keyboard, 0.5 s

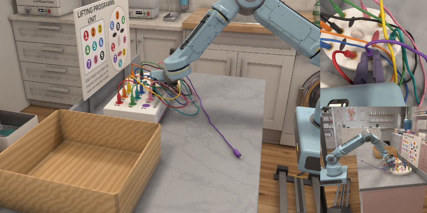R 25 491 1244, -17 58 80, 98 0 22, 11. Base. Camera 554, 0 44 90, 100 0 0

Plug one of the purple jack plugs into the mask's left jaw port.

> d1 f3 w1 z15
